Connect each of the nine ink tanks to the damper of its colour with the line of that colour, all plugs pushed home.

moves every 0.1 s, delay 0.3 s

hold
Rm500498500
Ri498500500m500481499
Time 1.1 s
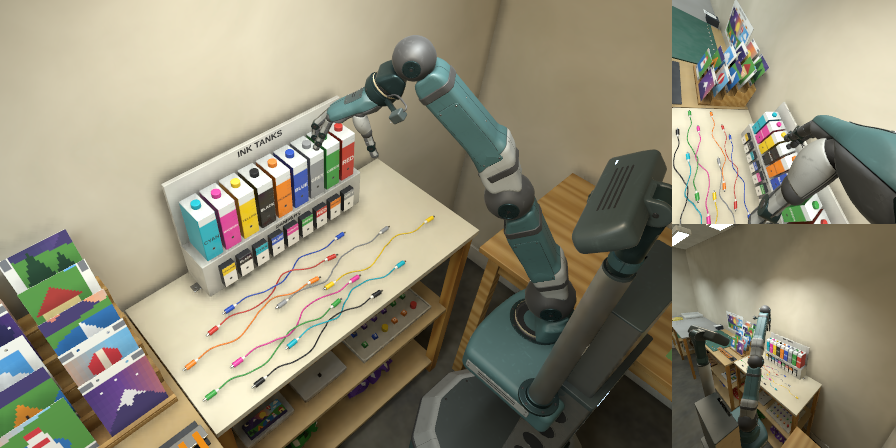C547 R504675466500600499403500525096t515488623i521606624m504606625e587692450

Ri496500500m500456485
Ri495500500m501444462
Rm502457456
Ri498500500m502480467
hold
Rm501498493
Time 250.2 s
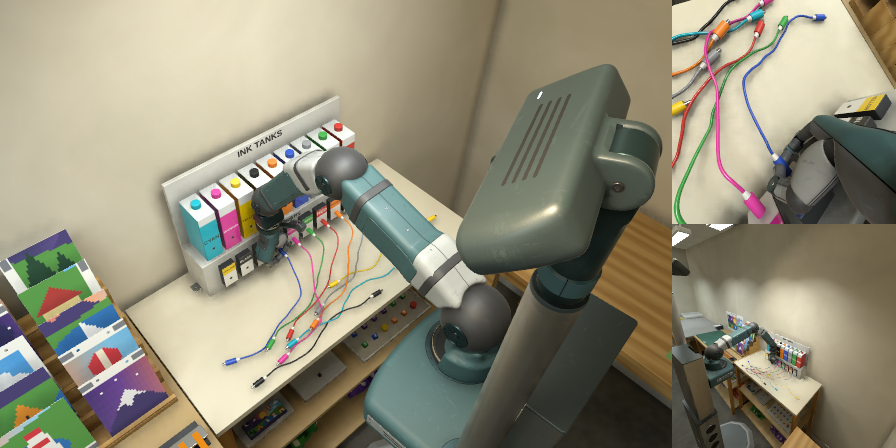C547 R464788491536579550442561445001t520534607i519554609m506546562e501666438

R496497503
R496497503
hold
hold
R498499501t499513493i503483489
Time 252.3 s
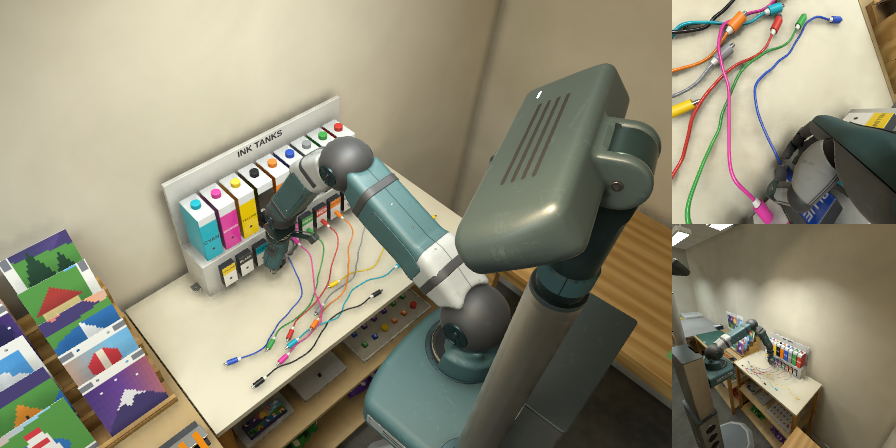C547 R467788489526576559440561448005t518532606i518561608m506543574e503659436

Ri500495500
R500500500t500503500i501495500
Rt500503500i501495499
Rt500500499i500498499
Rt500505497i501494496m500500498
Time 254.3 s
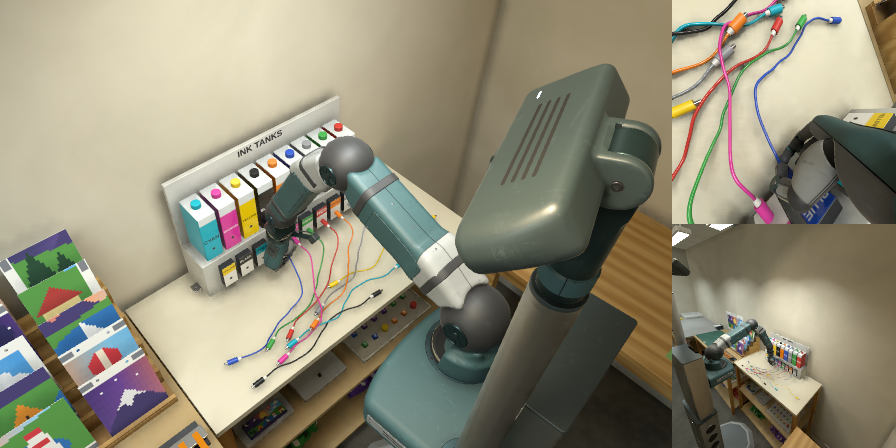C547 R467788488527576559440561448000t518536607i519552608m507544564e503659436

R492498508
R492499507
R491497509
R490497511
R489497511
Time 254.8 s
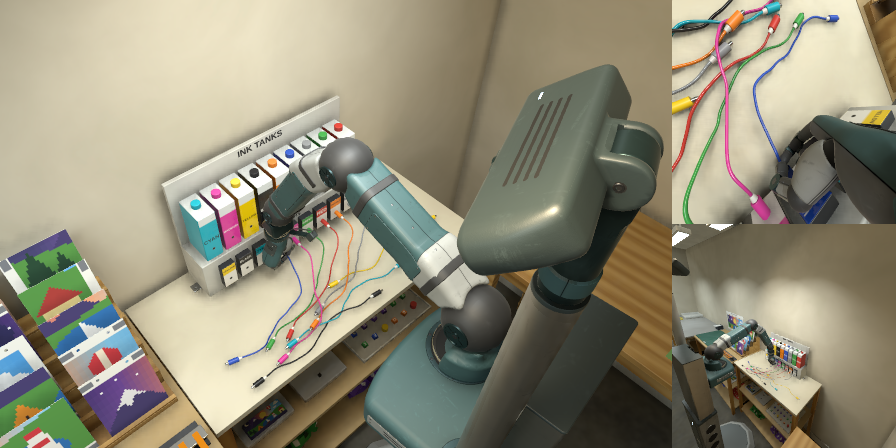C547 R466787490527576559440561448000t518537606i519552608m507545563e503660436

hold
R491497510
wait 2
R496498504t499513494i503487491m500500501
R501499499t498504498i501498496m500500502
R502499498t497493502i499510499m500500506
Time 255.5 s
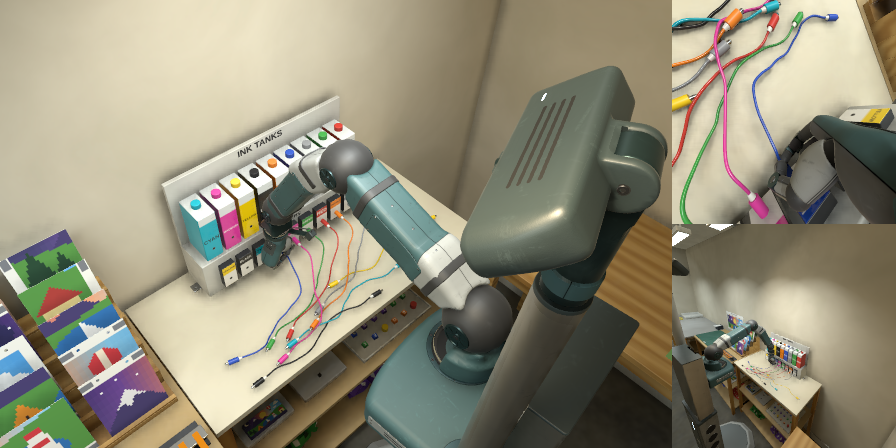C547 R466787490527576559441561448000t521538605i519552608m507545563e503661436

Rt497489501i498515499m500499506
Rt497488502i498515500m499500506
R500499499t499493500i499508500m499500505
R499492495t500498500i500502500m500499505
R499483490500500501500
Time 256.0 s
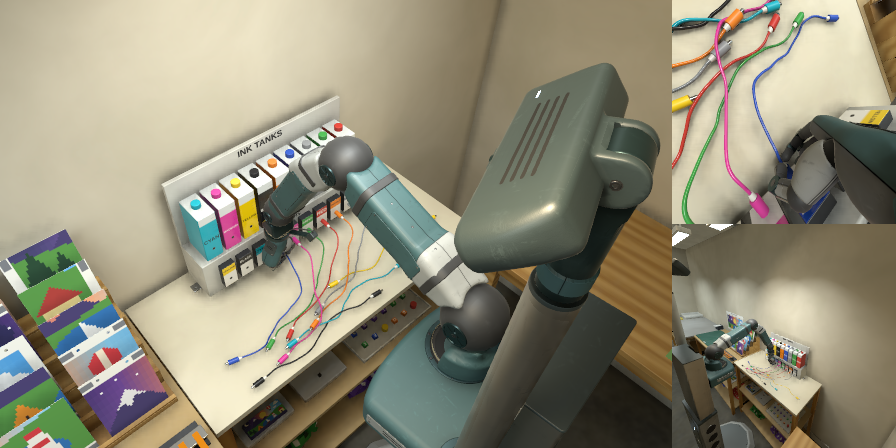C547 R466787490526576559440561448005t518533606i518560607m507545568e503659436

R503476486501503502500
R509475484501507503500
R515479485501511504500
R519485488501514505500
R521490490501515506500
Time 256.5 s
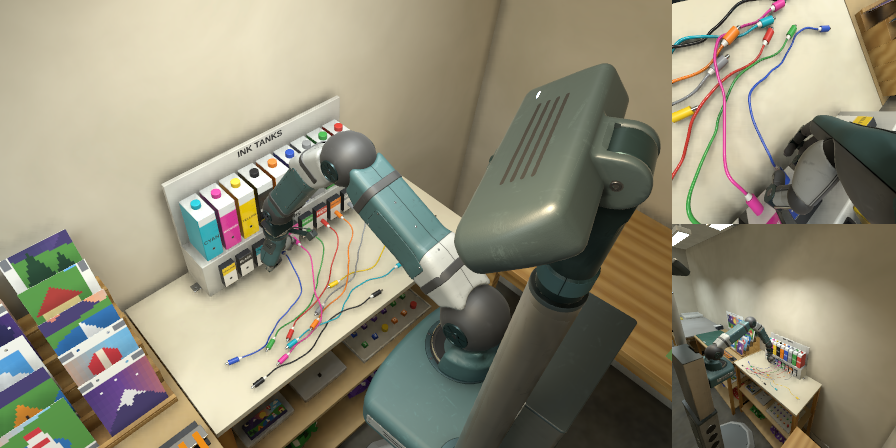C547 R466782487526576559439561449014t517527607i517567607m506543574e505652433

R522493491501516506500
R522496492500516506500
R523498492500516506500
R523499493500516507500
R523500494501516507500
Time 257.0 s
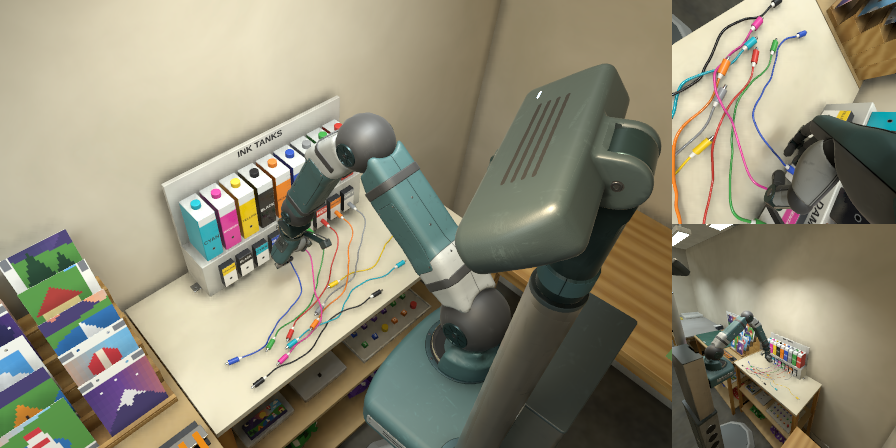C547 R476773479532578553422554469014t518527607i517567607m507543574e511640428

R523501494500516507500
R523502494500516507500
R523503495500516507500
R523504495500516507500
R523504495501515507500
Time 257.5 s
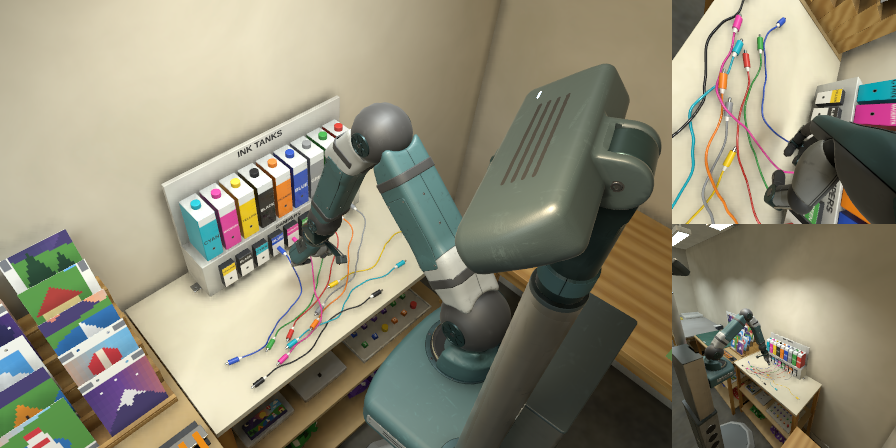C547 R489773474537582543410543495014t518527607i517567607m507543574e517635428

R523505495501515507500
R522505495500516507500
R522506495500516508500
R523507495501516508500
R523508495501515508500
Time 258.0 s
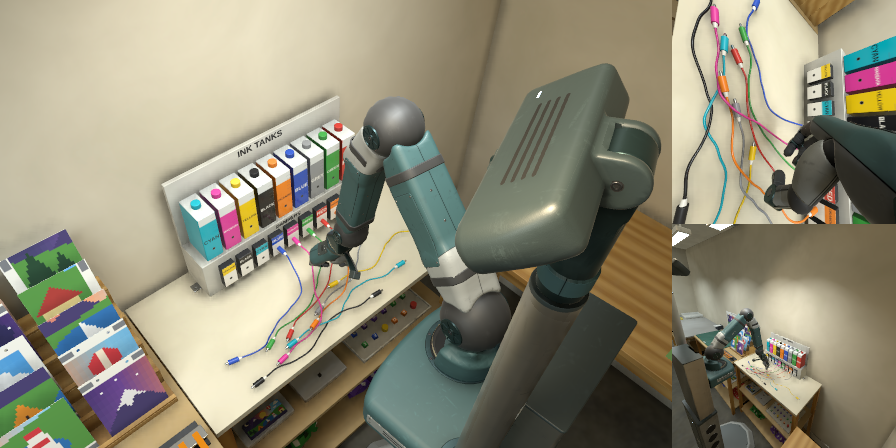C547 R501775470536587533407530523014t518527607i517567607m507543574e522634430

R522508496501515507500
R522509496500515507500
R521510495500515508500
R521511496501515508500
R521513496501515508500
